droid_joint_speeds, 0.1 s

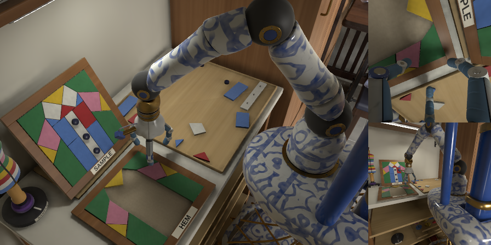R joints -46 30 -10 104 6 44 79, 434 283 62, 4 1 -100, 69 -72 2, 83, tips 0 -50 147, 43 24 147, -43 25 147. Torso joints 527. Base. Camera -59 680 845, 46 -51 -73, -75 -66 -1

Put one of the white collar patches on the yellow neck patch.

[0.53, -0.44, 0.03, 0.72, 0.05, -0.26, -0.79, 0.40, 0.000, 0.000, 0.000, 0.000, 0.000, 0.000, 0.000, 0.000, 0.000, 0.000, 0.000, 0.000, 0.00]
